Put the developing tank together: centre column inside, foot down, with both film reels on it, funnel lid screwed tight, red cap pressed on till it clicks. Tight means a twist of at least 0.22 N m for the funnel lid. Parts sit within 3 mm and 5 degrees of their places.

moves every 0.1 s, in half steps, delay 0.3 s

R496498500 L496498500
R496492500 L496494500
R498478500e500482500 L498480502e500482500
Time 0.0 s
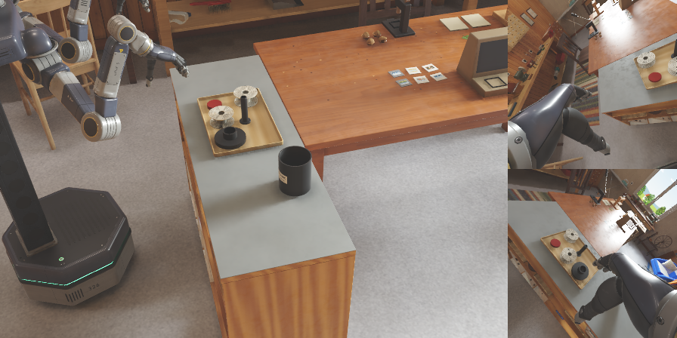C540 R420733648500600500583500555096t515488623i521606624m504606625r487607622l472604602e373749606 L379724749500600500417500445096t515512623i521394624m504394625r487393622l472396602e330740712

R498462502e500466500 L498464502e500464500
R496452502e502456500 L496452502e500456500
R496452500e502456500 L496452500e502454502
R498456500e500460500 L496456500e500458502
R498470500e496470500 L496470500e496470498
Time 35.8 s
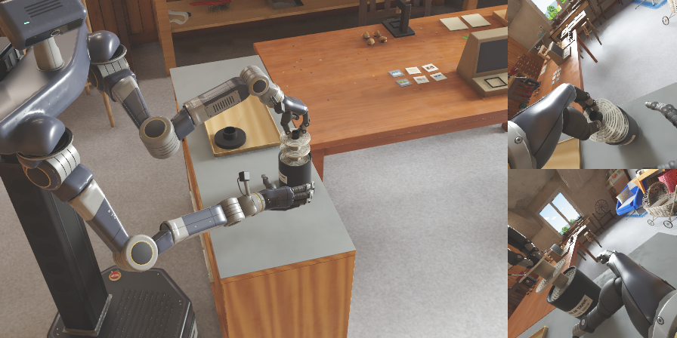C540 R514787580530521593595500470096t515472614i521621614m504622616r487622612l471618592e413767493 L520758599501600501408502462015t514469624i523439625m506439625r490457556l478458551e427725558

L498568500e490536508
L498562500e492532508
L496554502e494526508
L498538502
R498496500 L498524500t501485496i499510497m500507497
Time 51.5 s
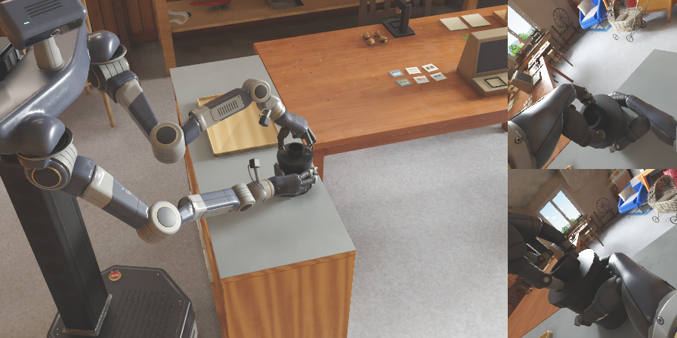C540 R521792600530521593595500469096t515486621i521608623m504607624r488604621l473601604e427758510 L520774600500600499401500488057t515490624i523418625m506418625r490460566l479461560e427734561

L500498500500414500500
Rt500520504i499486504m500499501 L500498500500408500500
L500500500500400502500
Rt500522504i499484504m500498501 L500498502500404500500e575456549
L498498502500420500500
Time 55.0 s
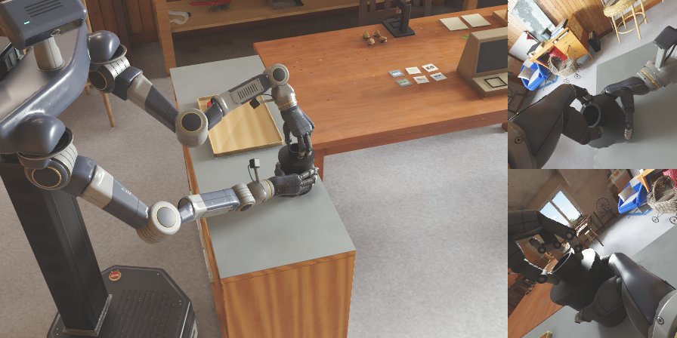C540 R521792599530521593595500469096t515489623i521612622m504604624r488604621l473601604e427758510 L521774600500600500447499585042t515481624i523424625m505424625r489458556l478459551e445737583

L494498498500544500500t496475494i500514498m501512497
Rt497517502m501495501r500497501 L494500498500534500500
Rt497522502i499479504m500491501r500495502 L494500498500526500500t494475493
R498496500t497525502i499479505m500490501r500494502 L494500500500516500500
Ri499479505r500493502
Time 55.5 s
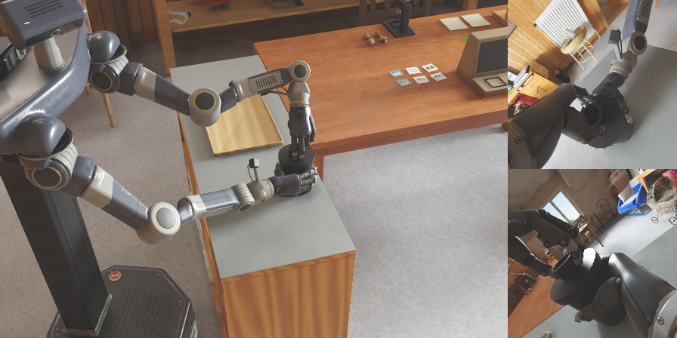C540 R521792600531521593595500469096t516490623i521607623m505606624r488605621l473601604e426759511 L521774600500600500500500600042t519481624i523425625m505425625r489458556l478459551e455729600

Rm500490501 Lt492475493i499512497m502512496
Ri499477505 L496500498500502500500
Rr501494501
hold
L496498498500508500500t491475493i500512498
L496498498500516500500
Rt496525502r501493501 L496498498500518500500t490475493m503513496
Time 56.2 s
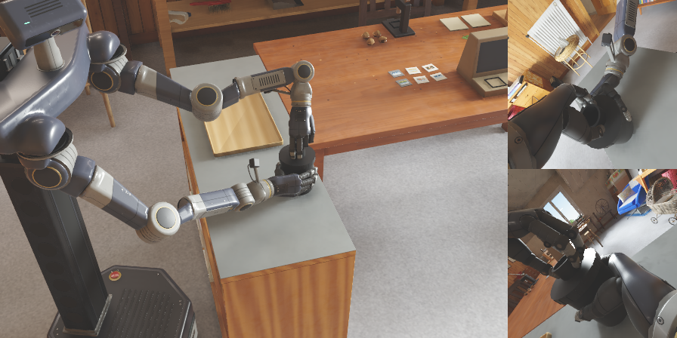C540 R521792600531521593595500468096t516490623i521607623m504605624r488604622l473601604e426759511 L521774600500600500506500600041t518481624i523426625m504424625r489458556l478459551e455728602

L496498498502518500500
Lt488475493i499511498
Rt495524502m501489502r501494502 L498498498
hold
hold
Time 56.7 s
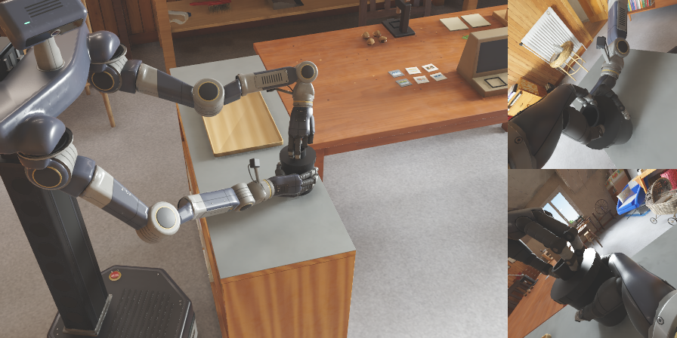C540 R522792599532521593595500468096t516491623i521607623m504605624r488605621l473601604e427759511 L521774600500600500518500598040t517481624i525428625m506424625r489458556l478459551e457726606

Lt494488497i499504499m501507498
Lt501500500i500499500m500501500
Lt500501500i500498500m500499500
Lt499502500i500497500m500497500
Lt498503500i500496500m500496500
Lt497507500i500492500m500493500r500501502l500500502
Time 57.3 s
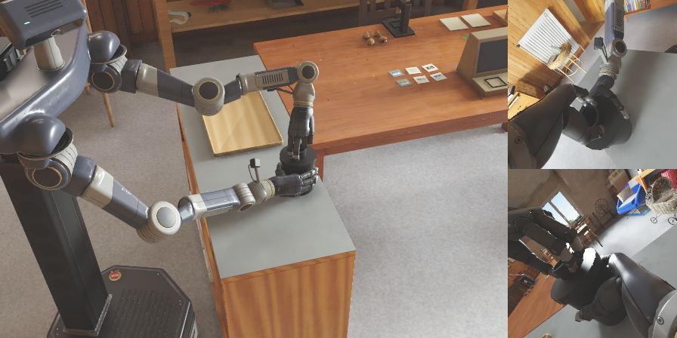C540 R522792599531521593595500468096t515491623i521607623m505606625r488605622l473601604e427759511 L521774600500600500518500598042t519482624i524427625m506423625r489458556l478459551e457726605

Lt497507500m500496500r501503503l500501504
Lt498505500m500499500r500502506l500501503
Lt499501500i499498500r500501504l501502505
Lr500500503l501500503
L496486500t499506500i499492500m500493500r500500502
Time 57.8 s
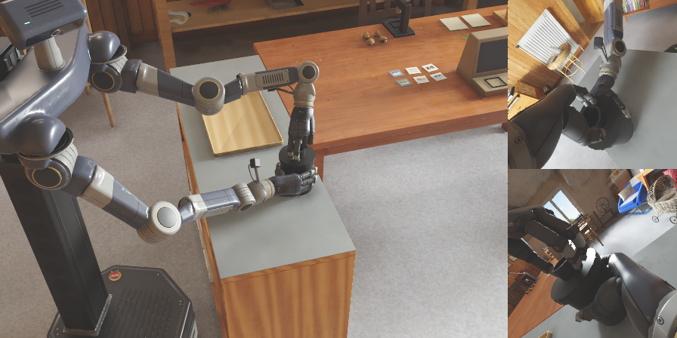C540 R521792600530521593595500469096t515491623i521607623m505605625r488605622l473601604e427758510 L521774600500600500519500598057t516490624i525419625m506416625r490460559l478459554e457726606

L496462500r500500502l500500502
L488448512500498500500r500500502
L473450536500494500500t500502500r500500502
L465466551500492500500r500500502e496504486
L465486553500492500500e500488484
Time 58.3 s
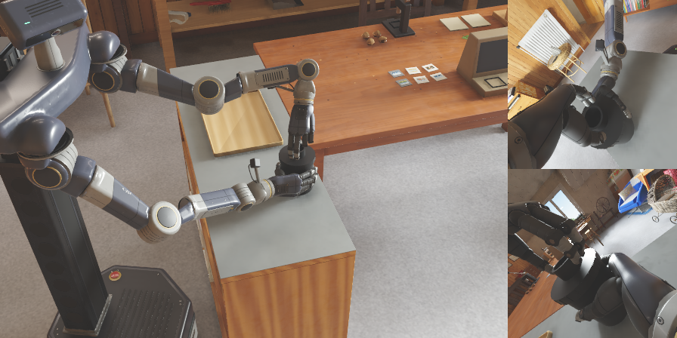C540 R521792600530521593595500469096t515491623i521607623m505605625r488605622l473601604e427758510 L521769600500600500519500598069t515495625i523411625m506411625r490460564l478460558e457724605

Rt497523502i500476505m500488501 L467502550500492500500l501501501e504464480
L467506548500492502500e502460484
L459508561502488502500e504464494
L447510581502486500500e506462504
L441512589500484502500e508468520
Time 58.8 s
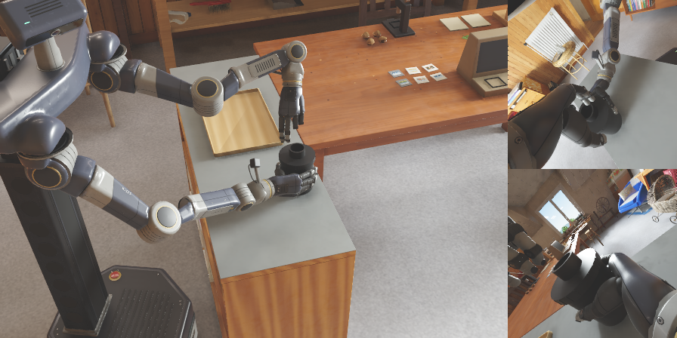C540 R521792600530521593595500469096t515491623i521607623m505605625r488605622l473601604e427758510 L512764614501600499511501599071t515497625i523410625m506410625r490460566l479461560e457719599

L441510591500484502500e510474534
L443510593502484500500e511472542
L441510591502484500500e511466550
L441510591502484502500e507456560
L441510591502484502500e505456570
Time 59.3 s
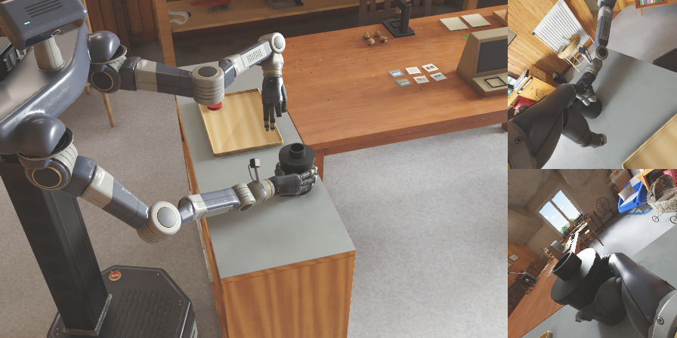C540 R521792600530521593595500469096t515491623i521607623m505605625r488605622l473601604e427758510 L498767637501600499496501600071t515497625i523410625m506410625r490460566l479461560e459711604

L443508591500484500500e499460576
Rt498523502r500493502 L443508591500484500500e493460582
L441510589502484502500e491480582
L443510589502484500500e485486582
L443510589500484500500e479492584
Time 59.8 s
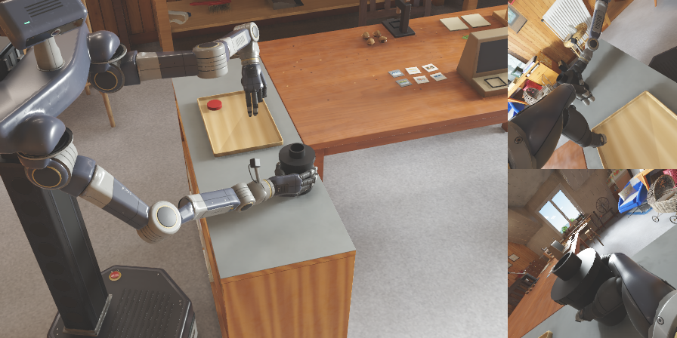C540 R521792600530521593595500469096t515491623i521607623m505605625r488605622l473601604e427758510 L483770662501600499481501598071t515497625i523410625m506410625r490460566l479461560e459699624

L443508591500484500500
L443510589502484500500
L443510589502484500500
L443510589500484500500e459520583
L443514589500482500500e449516585
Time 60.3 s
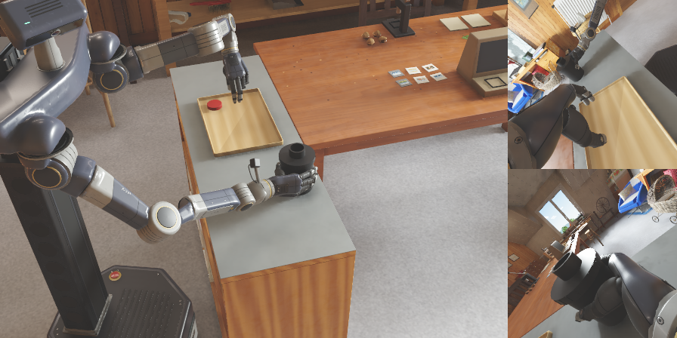C540 R521792600530521593595500469096t515491623i521607623m505605625r488605622l473601604e427759510 L467774688500600499466501594071t515497625i523410625m506410625r490460566l479461560e453699646

L445528583502482500500
L451546573502486500500
Rt499524502i499477505m499488502r501494501 L465566553502492500500
L478580530
L490572514
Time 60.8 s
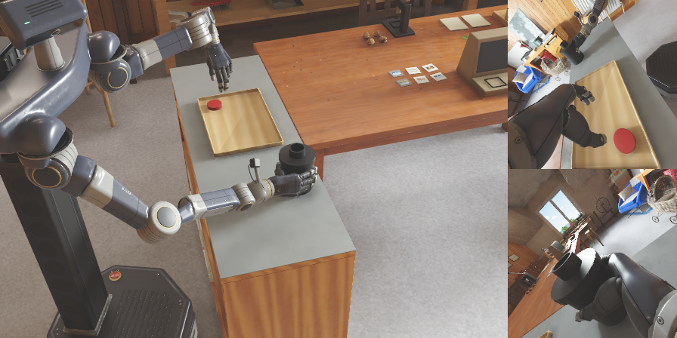C540 R521792600530521593595500469096t515491623i521607623m505605625r488605622l473601604e427759510 L454778710500600499452500588071t515497625i523410625m506410625r490460566l479461560e443704665

L496552504
L498528498
hold
hold
hold
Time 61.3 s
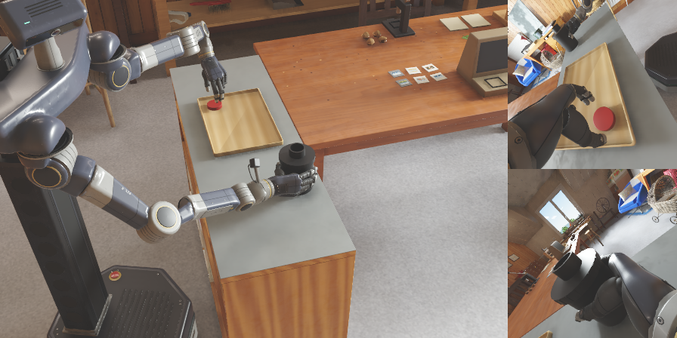C540 R521792600530521593595500469096t515491623i521607623m504605625r488605622l473601604e427759510 L449797718500600500449500586071t515497625i523410625m506410625r490460566l479461560e432718674

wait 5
L496496496
hold
hold
hold
L500514494
